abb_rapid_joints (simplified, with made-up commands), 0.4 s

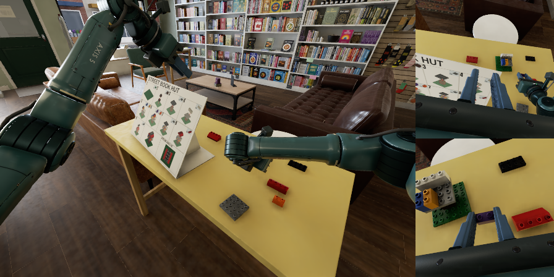R joints 89 23 -103 92 -134 98 116, 572 -169 57, 53 -51 -68, -70 -72 0, 30. L joints 87 16 -36 67 -114 91 -7, 640 84 342, 50 -50 -71, -72 -70 -1, 22. Torso joints 263. Base. Camera 118 2 451, 84 2 -55, 3 -100 0
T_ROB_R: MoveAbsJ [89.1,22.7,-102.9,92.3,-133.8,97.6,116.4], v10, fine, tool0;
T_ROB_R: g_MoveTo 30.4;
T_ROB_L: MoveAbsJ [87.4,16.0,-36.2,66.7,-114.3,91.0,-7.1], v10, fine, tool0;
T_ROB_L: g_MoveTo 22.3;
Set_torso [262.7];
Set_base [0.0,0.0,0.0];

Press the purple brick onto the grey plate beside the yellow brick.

T_ROB_R: MoveAbsJ [92.2,29.7,-103.5,99.7,-136.8,86.3,104.0], v80, fine, tool0;
T_ROB_R: g_MoveTo 0.2;
